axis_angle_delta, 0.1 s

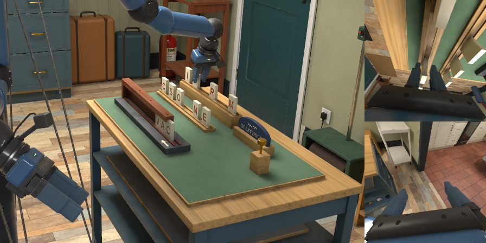R 402 -439 223, 80 12 -58, 34 -90 28, 94. L 322 719 103, -25 28 -93, -74 -67 0, 26. Base. Camera 793 -1176 720, -25 89 -38, 96 29 4

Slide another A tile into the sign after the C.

right position: 0.0 0.0 0.0
left position: 0.0 0.0 0.0; rotation: -0.20 -0.84 -0.51 0.1; gripper: 0.1
base: 0.0 0.0 0.0
